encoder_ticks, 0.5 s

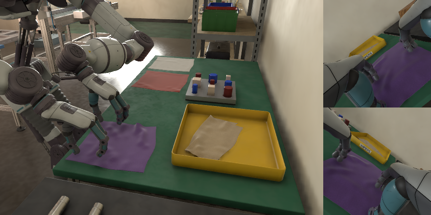R joints 83 100 -97 128 -161 25 -112, 479 -481 835, 12 1 -99, 99 10 12, 58, tips 21 19 153, 30 97 154, 6 98 154. L joints 77 -2 -93 109 10 -107 92, 470 -296 833, 12 0 -99, -99 10 -12, 62, tips 22 -17 154, 30 -99 155, 6 -99 154. Torso joints 469. Base. Camera 840 -1033 1303, -20 86 -47, 97 23 0
2989,3185,942,3500,214,2335,770,58,21,19,153,30,97,154,6,98,154,2928,2028,990,3289,2159,833,3090,62,22,-17,154,30,-99,155,6,-99,154,469,0,0,2048

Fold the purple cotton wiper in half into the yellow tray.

2952,3158,1033,3469,405,2363,614,44,22,27,153,30,87,154,6,89,154,2941,2037,1032,3265,2208,863,3060,42,22,-27,154,30,-89,155,6,-88,154,470,0,0,2048
